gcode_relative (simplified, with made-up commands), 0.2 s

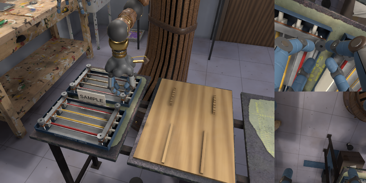R 462 -353 236, 0 0 -100, 0 100 0, 195, tips 0 -110 179, 109 0 179, 0 109 179, -109 0 179. L 629 397 100, 0 0 -100, -18 98 0, 35, tips 0 27 179, 27 -1 179, -1 -28 179, -27 0 179. Camera 1049 1027 730, -48 -59 -65, -77 63 -1

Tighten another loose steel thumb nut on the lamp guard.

T2 G91 G1 X2.2 Y-8.3 Z2.5 A0.1 B-0.1 C11.4 S35.0
